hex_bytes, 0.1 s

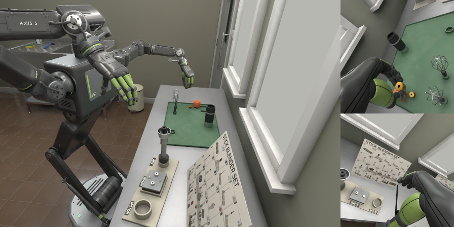R -154 278 571, 0 100 0, 92 0 -38, 96, tips 15 -12 123, 21 106 124, 4 106 125, -13 107 122, -28 104 102. L 131 539 1292, 0 100 1, -62 0 79, 15, tips 15 -32 124, 23 -62 125, 7 -62 125, -10 -43 56, -22 -42 51. Base. Camera 721, 2 51 86, 100 -3 0

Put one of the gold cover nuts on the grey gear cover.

8097FF7FE8008008000008008008008008008008008008008008008008008008007FD806802800800800FE38008008008008008008008008008008008008008008008077ED7FF
